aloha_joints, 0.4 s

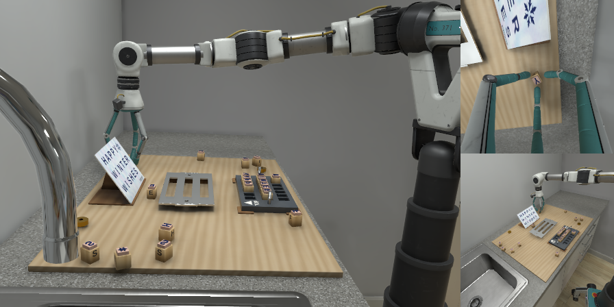R joints 75 42 -67 30 -107 86 -131, 676 -495 44, 0 0 -100, 45 -89 0, 36, tips 0 -24 199, 21 12 199, -21 12 200. Torso joints 461. Base. Camera 935 611 360, -45 -86 -25, -89 46 5
[1.307, 0.734, -1.166, 0.517, -1.863, 1.501, -2.290, 0.20, 0.000, -0.024, 0.199, 0.021, 0.012, 0.199, -0.021, 0.012, 0.200, 0.461, 0.000, 0.000, 0.000]

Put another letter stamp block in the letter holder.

[1.300, 0.723, -1.166, 0.493, -1.862, 1.490, -2.309, 0.13, 0.000, -0.019, 0.199, 0.014, 0.008, 0.199, -0.017, 0.010, 0.200, 0.461, 0.000, 0.000, 0.000]
